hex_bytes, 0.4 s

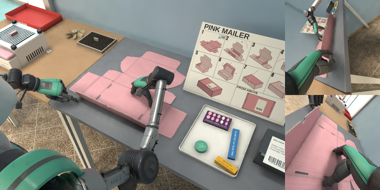R -39 768 719, -1 100 3, -68 -3 73, 96, tips 15 -11 122, 21 106 124, 3 106 125, -13 107 122, -28 104 102. L -387 773 735, 17 93 34, -99 15 7, 0, tips 32 -78 94, 29 -110 121, 5 -40 64, -10 -37 58, -22 -38 54. Base. Camera 783, -4 72 69, 100 5 0

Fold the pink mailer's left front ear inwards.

8008008008008008000008008008008008008008148108018008008008008008007757BC84A82A8257EAFFF800800800800800800800800800800800800800800800800800800
